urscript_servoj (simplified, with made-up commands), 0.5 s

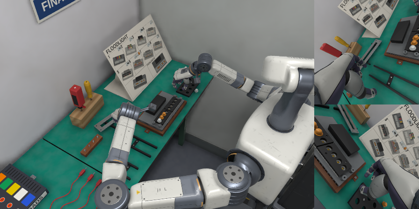R joints 36 38 -25 103 45 -79 0, 601 -246 74, 8 -9 -99, 88 48 3, 13, tips 15 27 124, 15 67 125, 6 44 73, -10 40 65, -21 39 59. L joints 85 52 -85 108 67 -61 36, 579 167 142, 0 0 -100, -91 42 0, 44, tips 15 -6 124, 15 -87 125, 6 -43 75, -10 -40 66, -21 -39 59. Torso joints 620. Base. Camera -15 653 1068, 45 -52 -72, -75 -66 0
right: servoj([0.6291, 0.6696, -0.4373, 1.8009, 0.7831, -1.3731, -0.0052])
right: rq_move(219)
right: set_thumb([0.015, 0.027, 0.124])
right: set_index([0.015, 0.067, 0.125])
right: set_middle([0.006, 0.044, 0.073])
right: set_ring([-0.010, 0.040, 0.065])
right: set_little([-0.021, 0.039, 0.059])
left: servoj([1.4914, 0.9029, -1.4772, 1.8856, 1.1724, -1.0703, 0.6307])
left: rq_move(137)
left: set_thumb([0.015, -0.006, 0.124])
left: set_index([0.015, -0.087, 0.125])
left: set_middle([0.006, -0.043, 0.075])
left: set_ring([-0.010, -0.040, 0.066])
left: set_little([-0.021, -0.039, 0.059])
set_torso([0.620])
set_base([0.000, 0.000, 0.0000])

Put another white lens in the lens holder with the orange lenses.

right: servoj([0.6265, 0.7635, -0.3056, 1.5373, 0.8639, -1.2925, -0.0482])
right: rq_move(217)
right: set_thumb([0.015, 0.026, 0.124])
right: set_middle([0.006, 0.044, 0.074])
right: set_ring([-0.010, 0.040, 0.066])
right: set_little([-0.021, 0.039, 0.060])
left: rq_move(138)
left: set_thumb([0.015, -0.007, 0.124])
